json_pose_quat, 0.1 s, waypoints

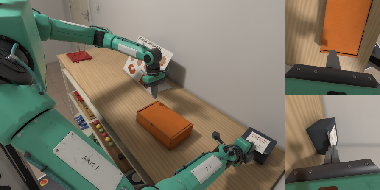R 846 -418 904, 97 3 -25, 25 7 97, 0. L 609 1 956, 5 -20 -98, -97 -25 0, 0. Base. Camera 209 -625 1474, 38 73 -57, 90 -43 5
{"right": {"position": [0.846, -0.418, 0.904], "rotation": [0.441, 0.532, 0.585, 0.425], "gripper": 0.000}, "left": {"position": [0.609, 0.001, 0.956], "rotation": [0.062, 0.788, -0.608, 0.081], "gripper": 0.000}, "base": [0.000, 0.000, 0.000]}

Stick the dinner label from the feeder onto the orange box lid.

{"right": {"position": [0.841, -0.419, 0.923], "rotation": [0.442, 0.532, 0.587, 0.421]}, "left": {"rotation": [0.055, 0.788, -0.608, 0.080]}}
